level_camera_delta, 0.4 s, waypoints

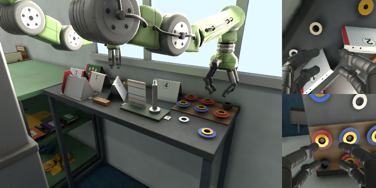R 294 277 681, 0 100 0, -76 0 65, 34, tips 18 -25 147, 18 25 147, -18 25 147, -18 -24 147. L -147 248 1025, 0 100 0, 1 0 -100, 34, tips 18 25 147, 18 -25 146, -18 -25 146, -18 25 146. Base. Camera 384, -1 38 92, 100 3 0

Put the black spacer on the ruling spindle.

R557522544501494500501t500500500i500501500m500501500r500500500 L502500501500500500501t500500500i500500501m500500501r500500501 B500500500
